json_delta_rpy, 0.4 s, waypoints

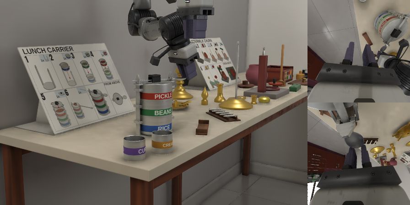R 160 40 179, -38 12 -92, -34 -94 2, 16. L 335 153 312, 0 1 -100, -34 -94 -1, 26. Base. Camera 1327 684 331, -82 -55 -18, -56 83 0

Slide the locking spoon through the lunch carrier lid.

{"right": {"position": {"x": -25.1, "y": 9.4, "z": 43.5}, "grip": 0.53}, "left": {"position": {"x": -0.1, "y": 0.2, "z": -0.2}}, "base": {"forward": 0.1, "left": 0.0, "turn_left": 0.0}}
